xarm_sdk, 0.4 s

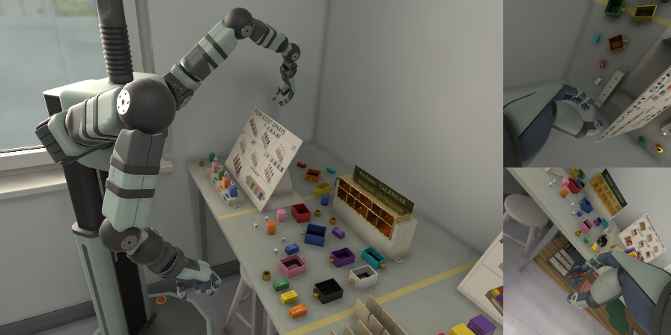R 383 -239 100, 0 -1 -100, 74 68 -1, 48, tips 13 9 105, 20 69 105, 6 70 105, -8 33 55. L 318 601 324, -60 -17 -78, -54 -64 55, 29, tips 12 -18 104, 20 -60 105, 5 -60 105, -8 -34 55. Base. Camera 678 -714 708, -30 84 -46, 94 35 2
right.set_servo_cartesian([383.4, -238.6, 100.3, -179.6, 0.1, 132.5])
right.set_gripper_position(505)
right.move_thumb(12.9, 8.8, 104.6)
right.move_index(20.4, 69.0, 105.4)
right.move_middle(5.8, 69.7, 105.5)
right.move_ring(-8.4, 33.5, 55.1)
left.set_servo_cartesian([318.1, 600.7, 323.5, 144.8, 16.7, -51.6])
left.set_gripper_position(307)
left.move_thumb(12.3, -18.4, 104.4)
left.move_index(20.4, -60.1, 105.4)
left.move_middle(5.5, -60.1, 104.9)
left.move_ring(-8.1, -33.7, 55.5)
base.move(0.0, 0.0, 0.0)

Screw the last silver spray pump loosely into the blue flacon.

right.set_servo_cartesian([383.6, -238.4, 100.1, -179.7, 0.1, 132.5])
right.set_gripper_position(510)
right.move_thumb(13.0, 8.9, 104.6)
right.move_index(20.3, 68.4, 105.4)
right.move_middle(5.8, 69.8, 105.5)
right.move_ring(-8.4, 33.6, 54.9)
left.set_servo_cartesian([321.9, 635.0, 235.4, 155.1, 19.7, -11.2])
left.set_gripper_position(304)
left.move_thumb(12.5, -18.0, 104.4)
left.move_middle(5.5, -60.3, 104.9)
left.move_ring(-8.1, -34.0, 54.9)
